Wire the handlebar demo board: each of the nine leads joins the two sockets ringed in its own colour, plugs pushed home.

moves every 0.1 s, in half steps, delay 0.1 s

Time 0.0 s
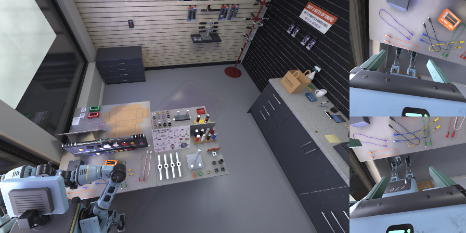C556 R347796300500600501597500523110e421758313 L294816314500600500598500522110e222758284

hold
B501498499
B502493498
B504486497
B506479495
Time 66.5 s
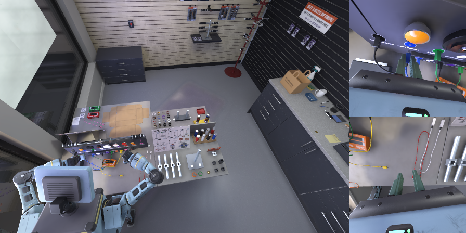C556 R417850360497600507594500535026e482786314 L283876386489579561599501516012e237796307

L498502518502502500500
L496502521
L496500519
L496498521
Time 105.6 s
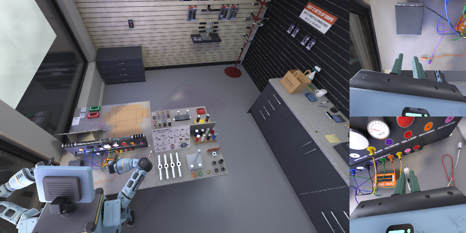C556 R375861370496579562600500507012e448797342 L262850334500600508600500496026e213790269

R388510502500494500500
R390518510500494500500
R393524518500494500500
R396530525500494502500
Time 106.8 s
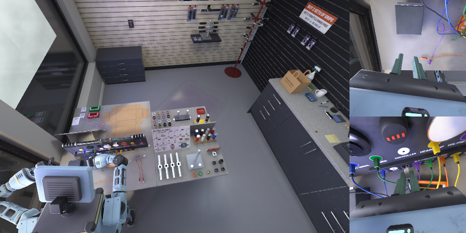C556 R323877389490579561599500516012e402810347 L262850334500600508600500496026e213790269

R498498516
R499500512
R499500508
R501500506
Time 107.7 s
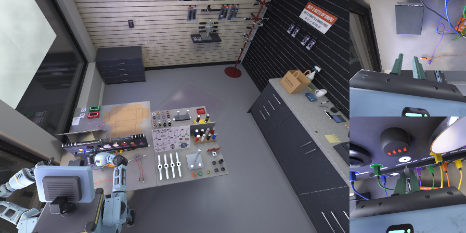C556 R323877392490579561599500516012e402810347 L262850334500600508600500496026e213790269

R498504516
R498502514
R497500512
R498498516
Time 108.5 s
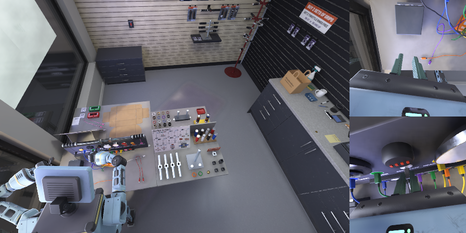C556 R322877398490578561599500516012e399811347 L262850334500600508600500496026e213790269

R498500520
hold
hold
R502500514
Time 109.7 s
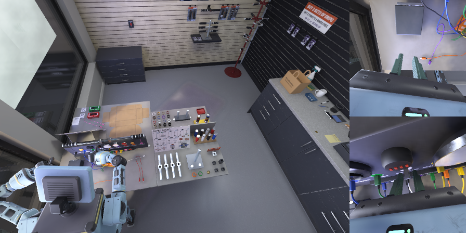C556 R323875397490578562599500516026e402809347 L261850334500600508600500496026e213790269

R561448453498522500500
R599468471498536500500
R628492490498548498500
R641508501498554498500
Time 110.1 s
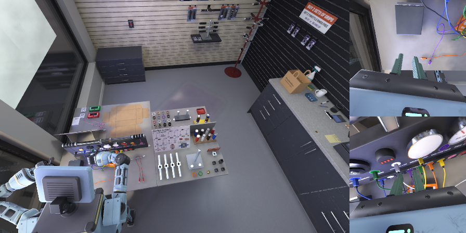C556 R342866390505578563600501492026e414803349 L262850334500600508600500496026e213790269

R643512505500556498500
R643518503500558498500
R643522501498556500500
R641528501498554500500
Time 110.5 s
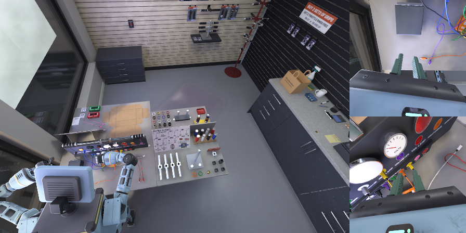C556 R369869391527578557590500457026e430805348 L262850334500600508600500496026e213790269

R637530499500554498500
R635536498500554498500
R633538500500554500500
R631540500498554500500
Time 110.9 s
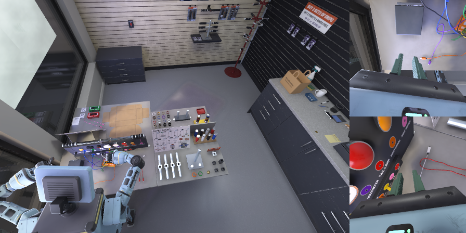C556 R398876391546578542566500425026e444809344 L262850334500600508600500496026e213790269

R625538499498550500500
R602532497500540500500
R574524498500530500500
R549522503500516500500
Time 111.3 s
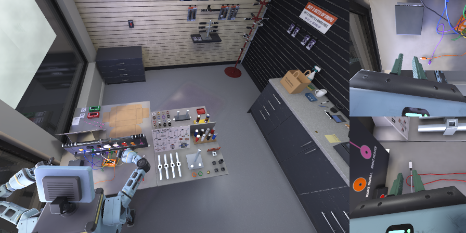C556 R423883391557579523538500407026e453813340 L262850334500600508600500496026e213790269

R531522507
R519518506
R511512505
R504506502
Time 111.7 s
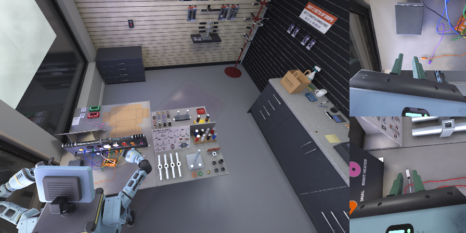C556 R429888392558579521534500406026e455814338 L262850334500600508600500496026e213790269

R502502500
hold
hold
R500522502e490504505
R503548506
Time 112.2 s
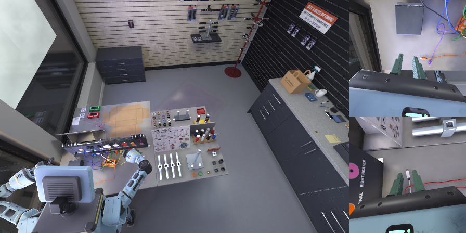C556 R429888392558579521534500406026e455815339 L262850334500600508600500496026e213790269

R503572510500502500500
R505582512
R507564507
R508534503
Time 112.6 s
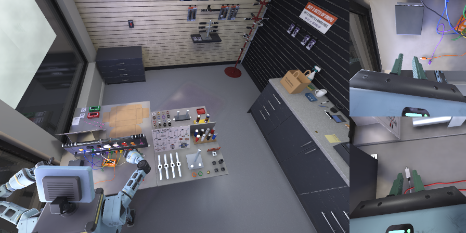C556 R430904394558579520533500405026e449823339 L262850334500600508600500496026e213790269

R506512501
R502508502
R502506502
hold
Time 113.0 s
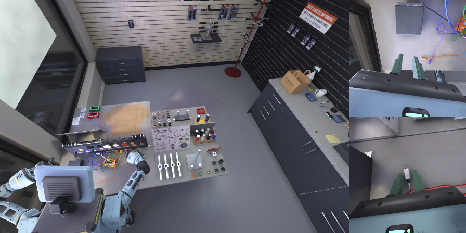C556 R431907394558579520533500406026e449824339 L262850334500600508600500496026e213790269

hold
R502504500498500500475
hold
hold
hold
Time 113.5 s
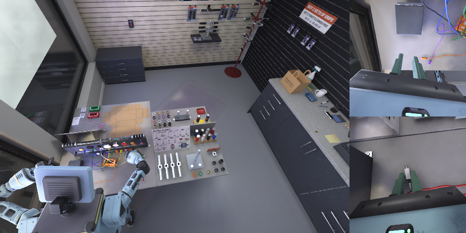C556 R431907395558579520533500406012e449824339 L261850334500600508600500496026e213790269

hold
hold
R500492498500496500500
R494470499500492500500
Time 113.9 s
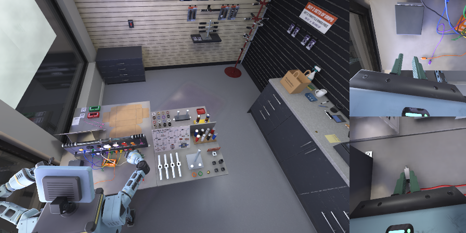C556 R431907395558579520533500406012e450823339 L261850334500600508600500496026e213790269

R478442500500484500500
R456426499500476500500
R437424495500472500500
R419434491500472500500
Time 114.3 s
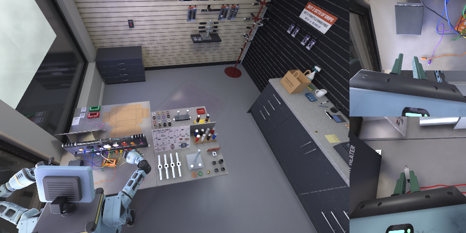C556 R425894394555579529546500411012e452816340 L262850334500600508600500496026e213790269

R408442488500472500500
R404446488498470500500
R404448488498470500500
R404450486500472500500
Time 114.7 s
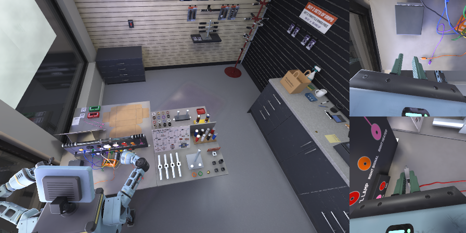C556 R405882391547579539565500424012e446810343 L262850334500600508600500496026e213790269

R402454486500472500500
R398456489500470500500
R396464487500468500500e441476516
R394472485500468500500
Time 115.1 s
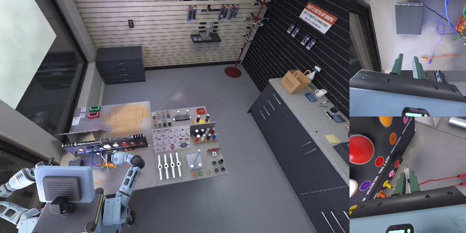C556 R384872388537579549580500439012e434806347 L262850334500600508600500496026e213790269

R392480484500468500500
R390486484500468502500
R390494484500466502500
R390504484500466502500
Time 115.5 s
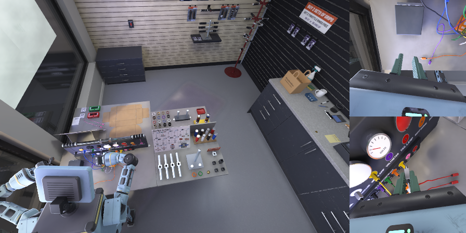C556 R360868385525579556592500460012e420804349 L262850334500600508600500496026e213790269

R390512484500466500500
R390518484500466500500
R391522482500468502500
R393524481500468502500
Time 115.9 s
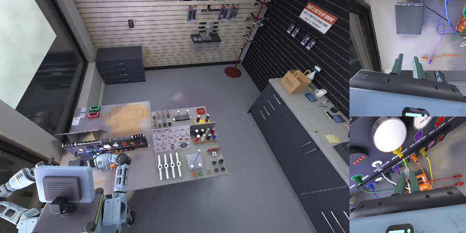C556 R337871381510579561599500484012e404807348 L262850334500600508600500496026e213790269

R400526491500468500500
R412532505500468500500
R434538523500472502500
R462542540500478502500
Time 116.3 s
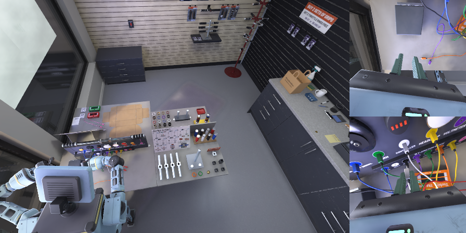C556 R316877380496579561600499507012e392811345 L261850334500600508600500496026e213790269

R482548542500486502500
R493554531
R494558515
R490554505
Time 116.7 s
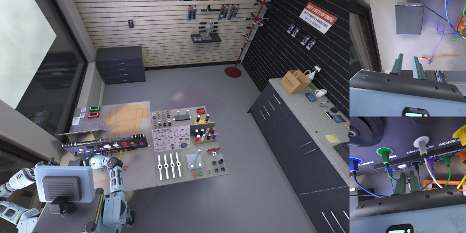C556 R312888387490579560599500516012e389818343 L262850334500600508600500496026e213790269

R486546498
R483536490
R485524490
R489514495
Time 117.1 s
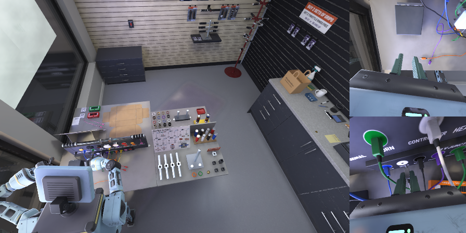C556 R309897386490579560599500516012e384824339 L262850334500600508600500496026e213790269

R494508501
R496504502
hold
hold
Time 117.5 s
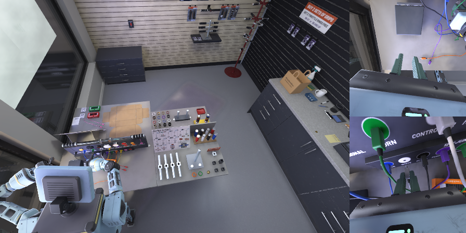C556 R307898386490579561599500516012e383824339 L262850334500600508600500496026e213790269

hold
R499500510
R496500521502498500500
R494500521
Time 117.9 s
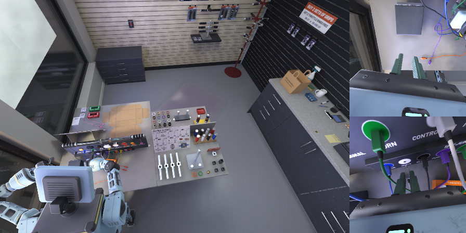C556 R307898388490579561599500516012e382825338 L262850334500600508600500496026e213790269

R496500519
R496500519
R498500520
R496500523
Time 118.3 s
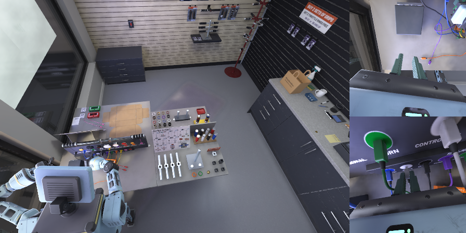C556 R306898391490579560599500517012e381825337 L262850334500600508600500496026e213790269

R497502526
R498502522
hold
hold
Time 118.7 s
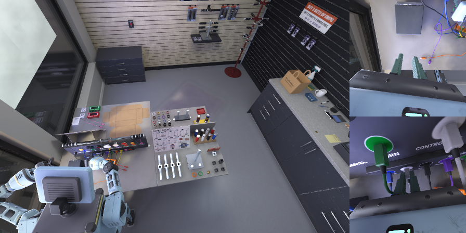C556 R306898392490579560599500517012e380825337 L262850334500600509600500496026e213790269

R502502514
R505502508502500502514
R505500506
R503502506502502500500
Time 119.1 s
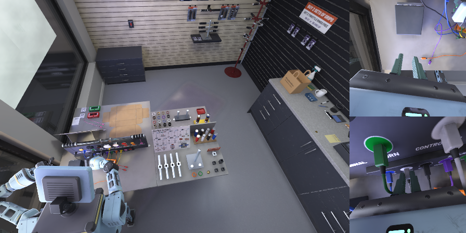C556 R307898393490579561599500517026e381825338 L261850334500600508600500496026e213790269

R500500498
R500496496
R502482486
R505464469
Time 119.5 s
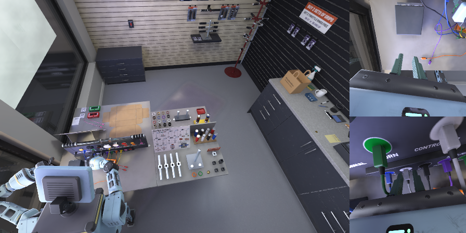C556 R307895390490578561599500516026e382824338 L261850334500600508600500496026e213790269

R507440449
R513424432500502500500
R528416425500512500500
R550424426498528498500
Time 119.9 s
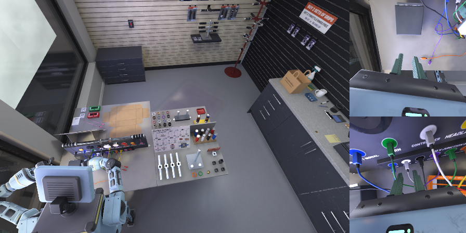C556 R311882378492578562599500513026e388814343 L262850334500600508600500496026e213790269

R589456448498562498500
R626492470498592498500
R643514483500606498500
R647520486500610498500e533516507
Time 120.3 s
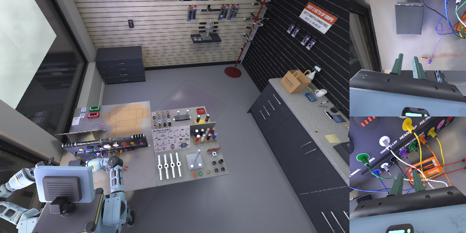C556 R334877370527579556590500457026e394813345 L261850334500600508600500496026e213790269

R645522484500610498500e531482511
R641522483500610498500e533456510
R639522481500612498500e545462511
R631518480500608500500e568490511
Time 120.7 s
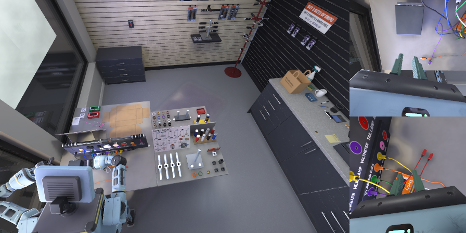C556 R364881367559578520532501405026e402807348 L261850334500600508600500496026e213790269

R605518483498588500500
R575514488498564500500
R549518491500534498500
R531522493
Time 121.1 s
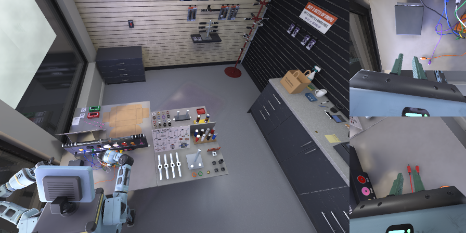C556 R383886364561579490483501401026e415810349 L262850334500600508600500496026e213790269

R520518496500500500500
R512512499
R506506499
hold
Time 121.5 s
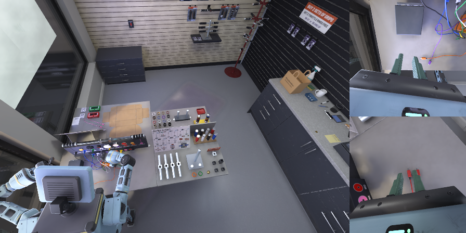C556 R385888364561579490483500401026e418811348 L262850334500600508600500496026e213790269

hold
R502520500
R506544501
R510570499498498500500
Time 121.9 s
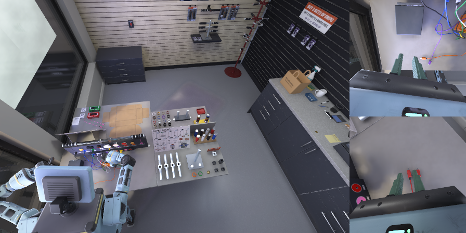C556 R385893364561579490483500401026e417814348 L262850334500600508600500496026e213790269

R512578501498496500500
R510560499
R508532499
R506514497
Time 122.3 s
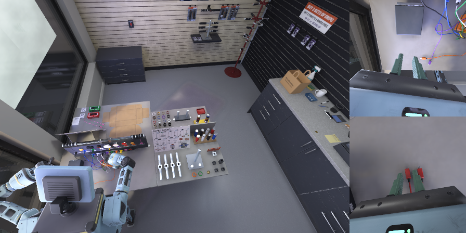C556 R387905364561578490485499401026e416821347 L262850334500600508600500496026e213790269

R504508500
R502504500
R502502500
R502502500
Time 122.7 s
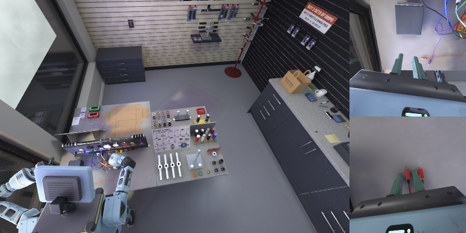C556 R388906364561579490485499401026e416822347 L262850334500600508600500496026e213790269

hold
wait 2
R500500500500500500497
hold
hold
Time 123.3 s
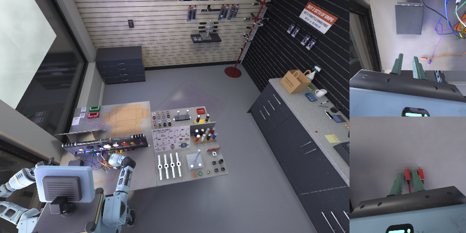C556 R388906364561579490485499401023e416822347 L262850334500600508600500496026e213790269

R500500500500500500497
hold
R500500500500500500497
hold
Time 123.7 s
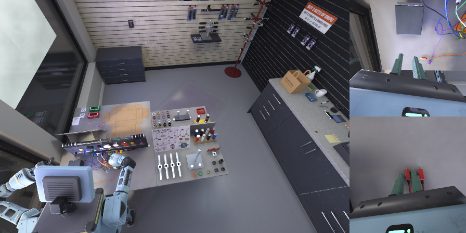C556 R388906364561579490485499401017e416822347 L262850334500600508600500496026e213790269

R500500500500500500497
hold
R500500500500500500497
hold
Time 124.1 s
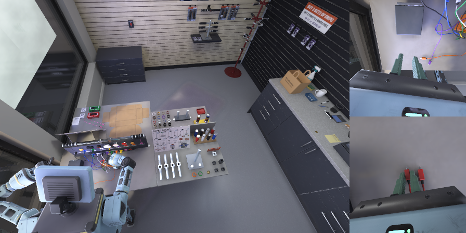C556 R388906364561579490485499401013e416822347 L262850334500600508600500496026e213790269

hold
R500502500
R500506500
R500508500
R500512500
R500512500
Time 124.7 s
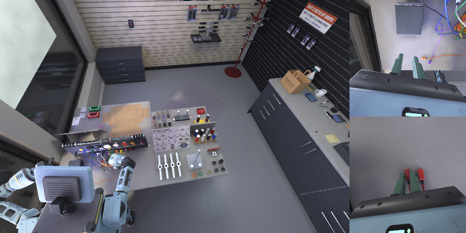C556 R388907364561578490485500401013e416822347 L261850334500600508600500496026e213790269

hold
hold
R500512500500500502494
R502506500500498502494
R504482504500492502494
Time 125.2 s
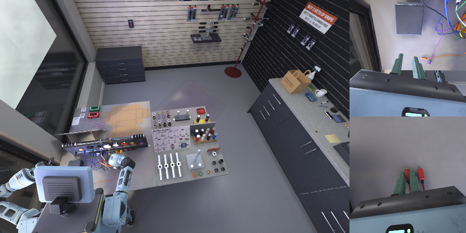C556 R388907364562578491485500401012e416822347 L262850334500600508600500496026e213790269

R507454507498484502500
R510428521500466502500
R515424529500446500500
R518440534500432500500
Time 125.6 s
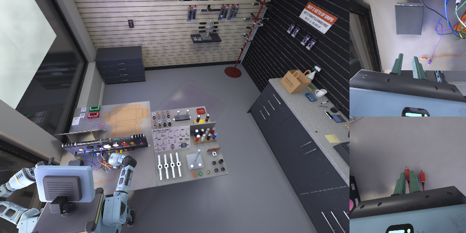C556 R390896367561579503504500400012e422812348 L262850334500600508600500496026e213790269

R518462536500424500500e536442500
R516478536500420500500
R512486537500420500500
R510496535500420500500e565484485
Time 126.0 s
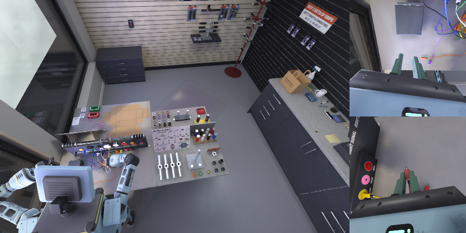C556 R393888375550579535557500418012e431801348 L261850334500600508600500496026e213790269

R510504533500420502500e578500479
R509516531500420502500e588514472
R507526531500420502500e591526466
R504528538502420502500e588532460
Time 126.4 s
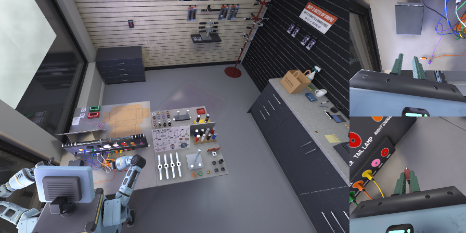C556 R395891383517579559596500471012e449803342 L262850334500600508600500496026e213790269

R501534542502424502500e580542457
R497532551502444502500e549540471
R494526557502464502500e511522491
R491516549500482500500e490508505
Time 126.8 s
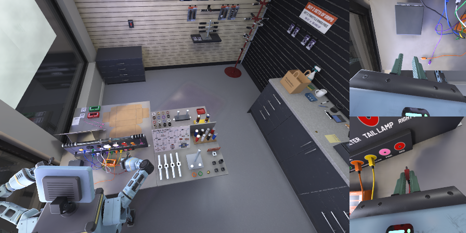C556 R395897392492579561599501511012e459810337 L262850334500600508600500496026e213790269

R492504539e485500510
R497502525e487500507
R498498518
R499498510
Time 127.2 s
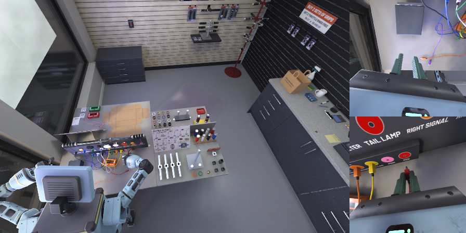C556 R394898399490579561599500516012e456810338 L261850334500600508600500496026e213790269

R499502506
hold
hold
R500500500
